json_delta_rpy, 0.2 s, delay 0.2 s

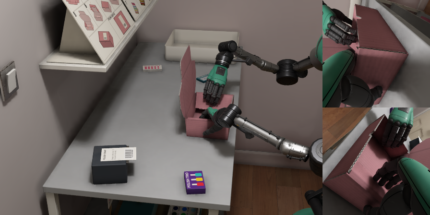R 557 -229 857, 26 -1 -97, 22 97 5, 48, tips 15 17 124, 20 81 126, 4 78 125, -12 78 121, -28 80 109. L 615 -20 826, 52 -30 -80, 32 94 -14, 3, tips 13 -40 122, 21 -58 124, 5 -59 124, -12 -60 121, -28 -62 110. Base. Camera 809 1493 1706, -2 -89 -45, -100 3 -2

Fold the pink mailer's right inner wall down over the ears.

{"right": {"position": {"x": 0.6, "y": -1.1, "z": -4.3}, "rotation": {"roll": 0.1, "pitch": -3.2, "yaw": 0.5}, "grip": 0.41, "thumb": {"thumb_x": -0.1, "thumb_y": 11.1, "thumb_z": 0.0}, "ring": {"ring_x": 0.0, "ring_y": -12.0, "ring_z": 0.0}, "little": {"little_x": 0.0, "little_y": -11.4, "little_z": 0.0}}, "left": {"grip": 0.00}}
